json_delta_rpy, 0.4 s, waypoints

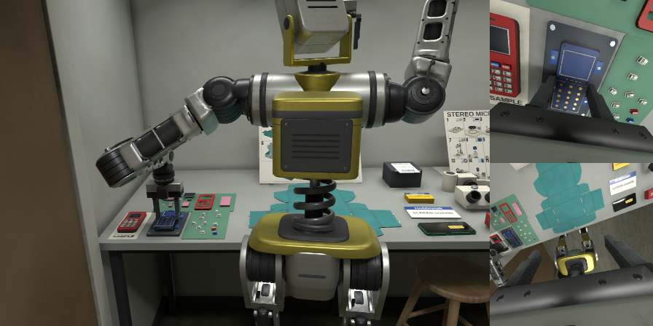R 338 -47 554, 0 0 -100, 0 -100 0, 110. L 241 472 31, 0 0 -100, 13 -99 0, 54. Base. Camera -869 4 589, 94 17 -31, 17 -98 -3

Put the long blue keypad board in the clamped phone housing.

{"right": {"position": {"x": 0.0, "y": -0.3, "z": 0.0}}, "left": {"position": {"x": 0.0, "y": 0.1, "z": -5.4}, "grip": 0.45}}
